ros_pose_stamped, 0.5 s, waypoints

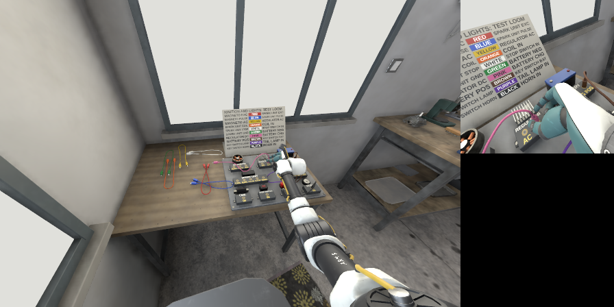R 667 -412 74, 62 46 -64, 59 -80 0, 9, tips 15 30 125, 16 64 126, 6 43 74, -10 40 65, -21 39 59. Base. Camera 77 -10 666, 74 -20 -64, -25 -97 1
pose: {position: {x: 0.6665, y: -0.4120, z: 0.0736}, orientation: {x: -0.861, y: -0.283, z: -0.401, w: 0.134}}
gripper: {position: 0.0088}
thumb: {thumb_x: 0.0150, thumb_y: 0.0297, thumb_z: 0.1246}
index: {index_x: 0.0155, index_y: 0.0639, index_z: 0.1256}
middle: {middle_x: 0.0064, middle_y: 0.0430, middle_z: 0.0736}
ring: {ring_x: -0.0096, ring_y: 0.0402, ring_z: 0.0655}
little: {little_x: -0.0211, little_y: 0.0388, little_z: 0.0592}
base: {forward: 0.0000, left: 0.0000, turn_left: 0.000}

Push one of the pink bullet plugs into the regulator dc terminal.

pose: {position: {x: 0.6681, y: -0.4114, z: 0.0798}, orientation: {x: -0.861, y: -0.283, z: -0.401, w: 0.133}}
gripper: {position: 0.0002}
thumb: {thumb_x: 0.0150, thumb_y: 0.0363, thumb_z: 0.1246}
index: {index_x: 0.0155, index_y: 0.0579, index_z: 0.1256}
middle: {middle_x: 0.0063, middle_y: 0.0439, middle_z: 0.0745}
ring: {ring_x: -0.0097, ring_y: 0.0402, ring_z: 0.0653}
little: {little_x: -0.0208, little_y: 0.0388, little_z: 0.0593}
